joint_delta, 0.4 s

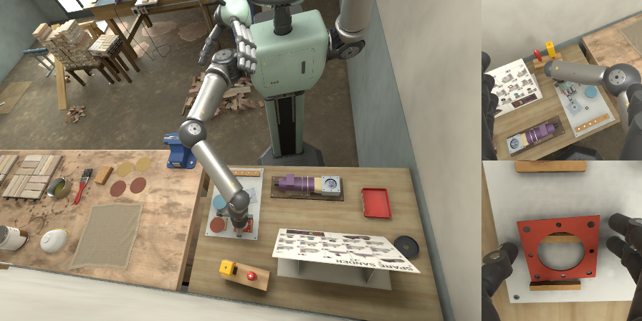R joints 94 27 -124 70 -69 9 -39, 606 -302 20, -5 -16 -99, -99 12 3, 88, tips 0 -54 145, 23 52 147, 0 52 147, -23 102 130. L joints 163 -1 -82 80 -78 25 -120, 389 -188 707, 69 -38 -61, -58 -80 -15, 126, tips 0 76 145, 23 -74 147, 0 -74 147, -23 -74 147. Torso joints 794. Base. Camera 901 -93 1087, -50 -15 -85, 5 98 -21

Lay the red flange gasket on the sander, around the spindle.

R497498499496503500498498t500503500i500500500m500500500r500500500 L500500500499500500500500 B500500500
